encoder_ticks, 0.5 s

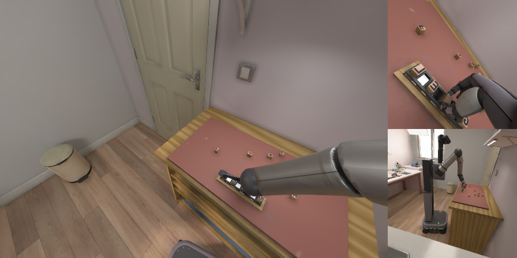R joints 145 6 27 133 -107 -38 133, 403 -64 907, -11 1 -99, 95 -28 -11, 10, tips 12 22 105, 13 53 106, 5 36 61, -8 34 54. Torso joints 762. Base. Head 23 45. Camera 125 31 1438, 65 28 -71, 40 -92 0
3696,2118,2357,3560,833,1616,3557,10,12,22,105,13,53,106,5,36,61,-8,34,54,762,0,0,2048,2313,2559

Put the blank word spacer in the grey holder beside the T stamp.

3672,2079,2386,3617,672,1483,3764,7,13,25,104,13,51,105,5,36,61,-8,34,53,762,0,0,2048,2313,2559
